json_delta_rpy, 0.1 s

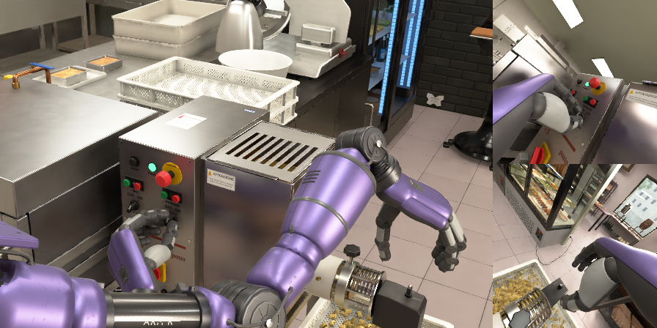R 1018 -649 954, 7 -2 -100, 53 -85 5, 100, tips 26 19 218, 37 145 220, 7 145 219, -22 146 213, -48 149 191. L 779 -74 936, 99 17 -1, 15 -86 -49, 5, tips 26 -67 217, 37 -100 220, 7 -97 219, -22 -93 213, -49 -96 191. Camera -240 -968 1763, 76 49 -43, 56 -83 4

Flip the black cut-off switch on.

{"right": {"grip": 0.60}, "left": {"position": {"x": 0.2, "y": -0.4, "z": 0.2}, "rotation": {"roll": 2.7, "pitch": 0.5, "yaw": 0.3}, "grip": 0.00}}
